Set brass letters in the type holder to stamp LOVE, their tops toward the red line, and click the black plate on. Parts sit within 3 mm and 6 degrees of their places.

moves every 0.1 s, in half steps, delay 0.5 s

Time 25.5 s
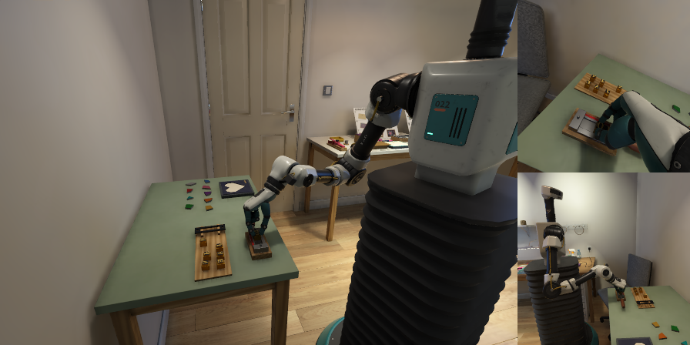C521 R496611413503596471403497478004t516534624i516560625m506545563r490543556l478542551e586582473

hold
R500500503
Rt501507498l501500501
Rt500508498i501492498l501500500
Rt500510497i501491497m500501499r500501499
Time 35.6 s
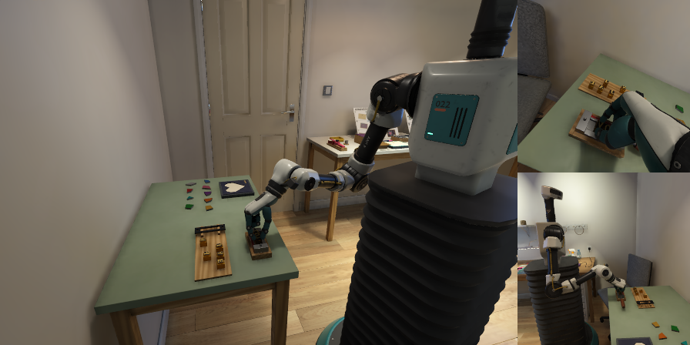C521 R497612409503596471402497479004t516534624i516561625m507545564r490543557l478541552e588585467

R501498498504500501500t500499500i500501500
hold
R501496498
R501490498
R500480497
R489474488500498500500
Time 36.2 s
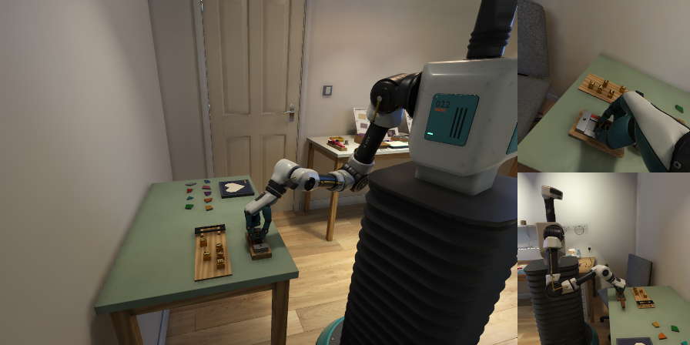C521 R497612410503596472402496479004t516534624i516562625m507545563r490543556l478542551e589585466

R474474475t500499500i500499500m500500502r500499501l500499501
R448484453500496500500m500499505r500499504l500500503
R426496432499494502500t500498500i500500501m500499504l500498505
R411502420497492500500i500501500m499498505l500499503
R411504420498492499500m499498504r500498504l501497504
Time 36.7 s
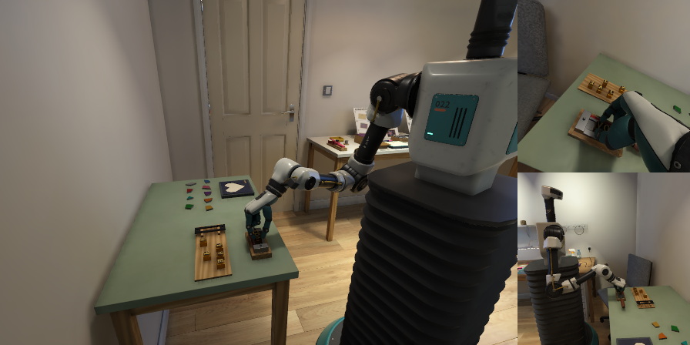C521 R497610410503596473402497479005t516533624i516562625m507545563r490543556l478542551e587585465

R422504429500494500500m500499504l501499503
R438504443499496502500m500500502r500498503l501499503
R465500468t499500500m500501502r500500502
R488496487l500500501
R501496498m500501502r500501501
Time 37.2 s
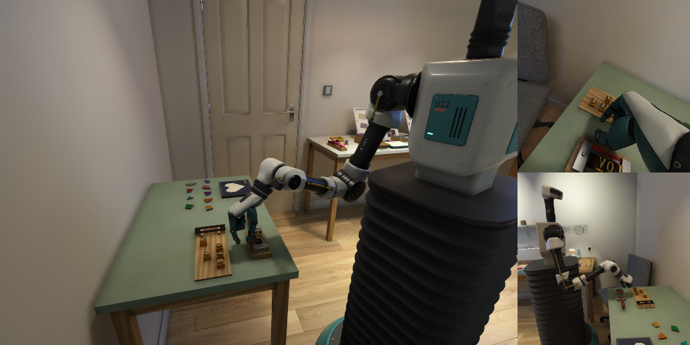C521 R479609394505596472404497473006t516531624i516562625m506542570r490541561l478540556e572587443

Rr500501501
hold
hold
hold
hold
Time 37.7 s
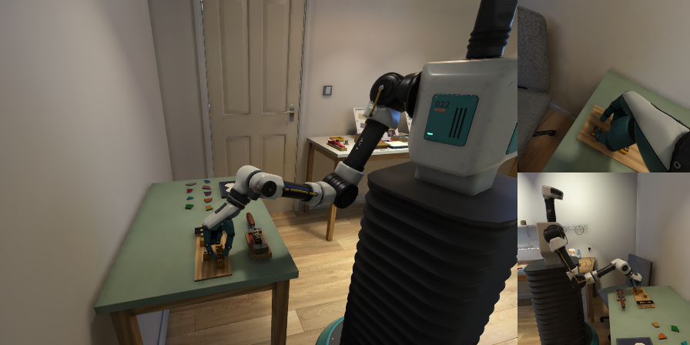C521 R471610386505596471404497472007t515531624i516563625m506543573r491540565l479539559e565584434

hold
R503504500
R503510500
R503518500
R503520500
R503520500
R503514500
hold
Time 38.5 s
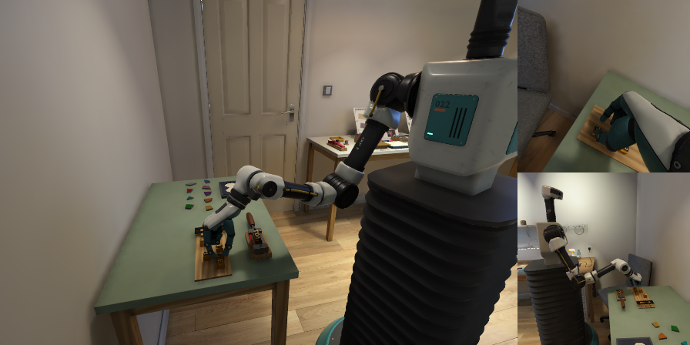C521 R471611386505596471404496472007t515531624i516563625m507543574r491540566l479539559e565584434

hold
hold
R501500498t501506499i501494499m500500499r499500499l500500499
R501502498500498500500m500500497r499500497l500501498
R501502498t501506498l501500497
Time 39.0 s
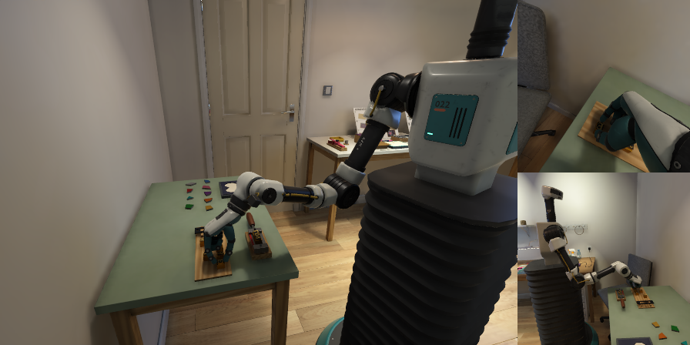C521 R471615386505596471404496472007t515531624i516563625m507543574r491540566l479539559e566585434

Rt500506498i500495498m500500497r500500497l501501497
Rm500500497r500500497
R501498498t500506499m500500497l500501498
R501486498r500501498
R503470500r500501499
R509452502i501495499
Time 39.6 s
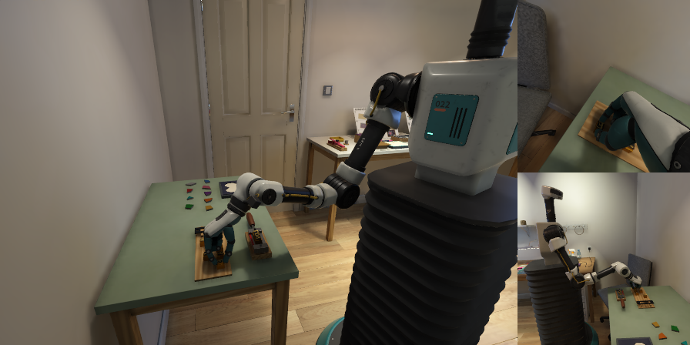C521 R471616386505596471404496471005t515533624i516561625m507543571r490540563l479539556e566585434

R521444510t501507498i501494498m500500499
R549456531500502500500t501508498i501492498m500501498r500501498l500501498
R580476551500504500500t501509497i501491497m500500497
R599490565500506500500t501510497i502490497m500500497r500501498
R604494566500506500500t501512497i502489497m500501498r500501498l500500499
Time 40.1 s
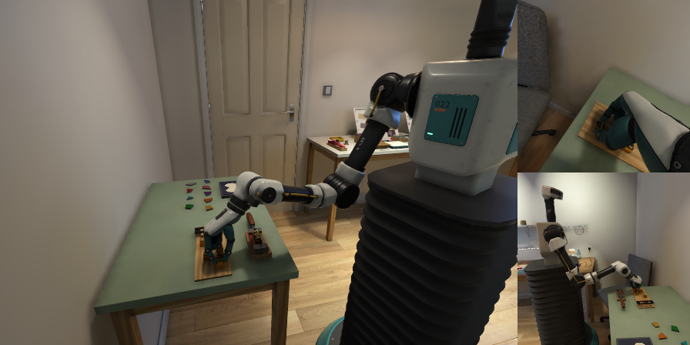C521 R471613386505596471404497471004t515533624i516561624m507544568r490541560l479540554e565585435

R592496559t501512496i502488496m500501498l500500499
R572496545501502498500t501513496
R542498525i501487496r500500499
R516498509
hold
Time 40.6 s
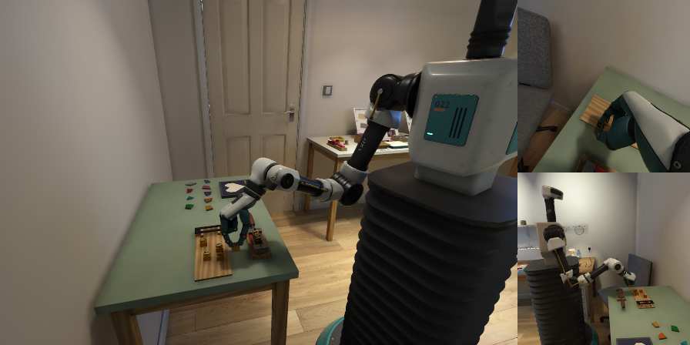C521 R486606397504596471403496474003t515534624i516560625m507544565r490542558l478541553e579588451

hold
hold
hold
R501498498500502500500
R501500498500504500500
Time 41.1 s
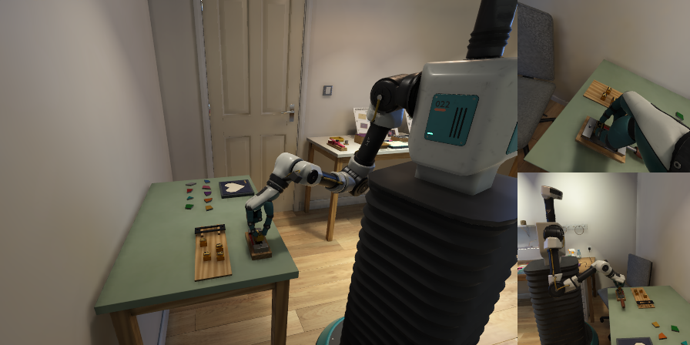C521 R498606405504596471403496476003t515534624i516560625m507545563r490543556l478541552e587586462

R503502500500508500500
R503504500
R500504500
R500506500
R501506498
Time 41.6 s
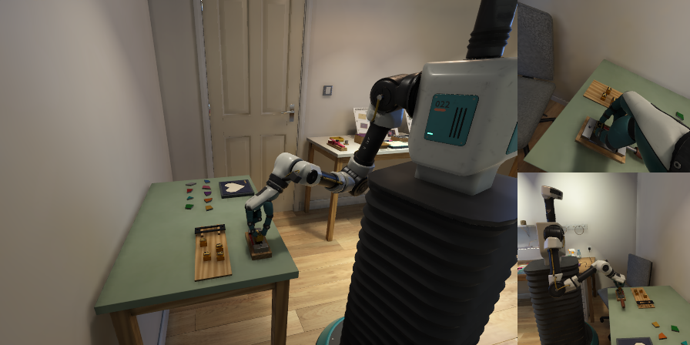C521 R498606405504596471403497477003t515534624i516560625m507545563r490543556l478541552e587587461

R501506498
hold
R501502498
R501502498
R501506498
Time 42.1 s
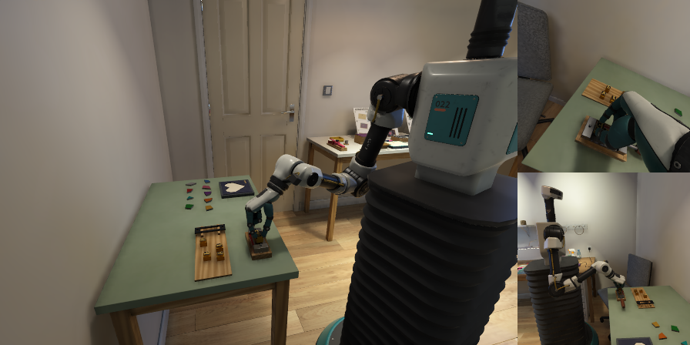C521 R498608405503596471402497479003t515534624i516560625m507545563r490543556l478541552e589587460

R501506498
R501506498
R501504498
R501502498t501510497i502489497l500501499
R501502498t501506498i501493498
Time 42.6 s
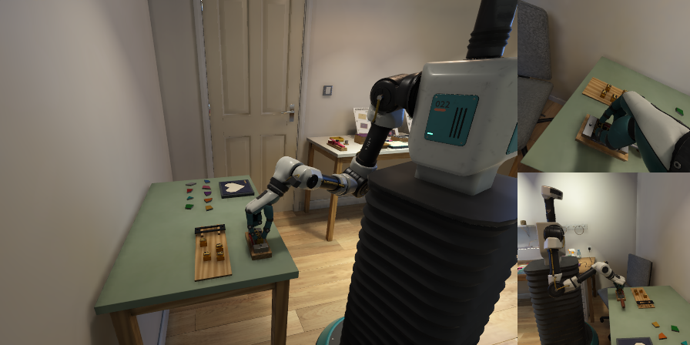C521 R498609405503596471402497479003t515534624i516560625m507545563r490543556l478541552e589587460

R501504498t501505499i501495498l501500500
R501506498m500500501r500500501l501499501
R501504498
R501502498m500500502
R500500497
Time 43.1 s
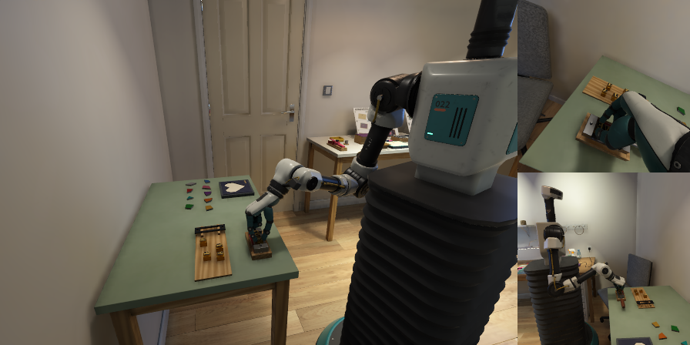C521 R498611405503596471402497479003t515534624i516561625m507545563r490543556l478542551e590587460

hold
hold
R501500498
hold
R501498498502500501500t500503499i500497499
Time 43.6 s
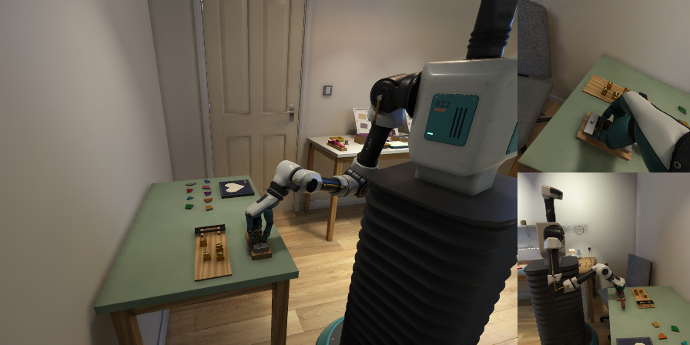C521 R498612405503596471402497479004t515534624i516561625m507545565r490542557l478541552e590587459

Rt500499500i500499500
R501498498504500501500t500498500i500502500
R500496497t500496500i500504500
R500492497t500488500i500511500m500500502r500500502l500500502
R503484497t500486500i500511500m500501503
R500478500500504500500t500490500m499499506r500497504l500498505
R492474504498510499500t500496500m499499506r500497504
R476480513497526500500i499500500r500498504l500500503
